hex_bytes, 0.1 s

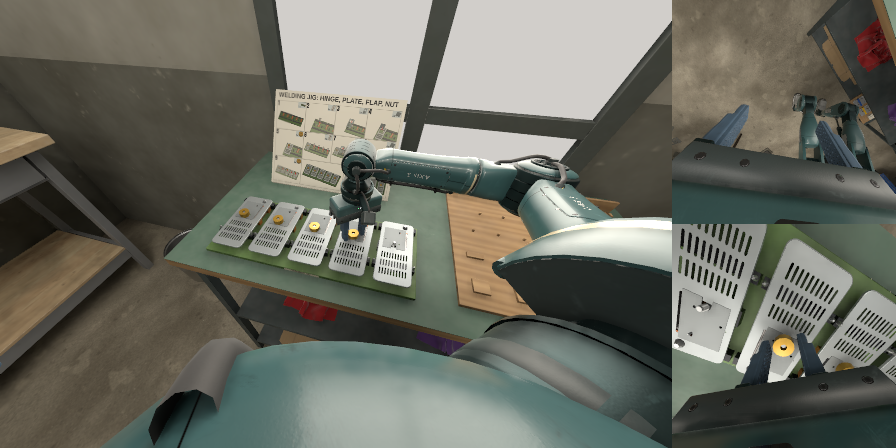R 44 430 386, 0 100 1, -91 0 -42, 36. L -419 274 32, 0 100 0, 92 0 38, 94. Base. Head -25 46. Camera 482, 0 72 70, 100 0 0

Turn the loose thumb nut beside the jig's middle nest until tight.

8008008008008007F8E0D800800800800800800248800800800800800
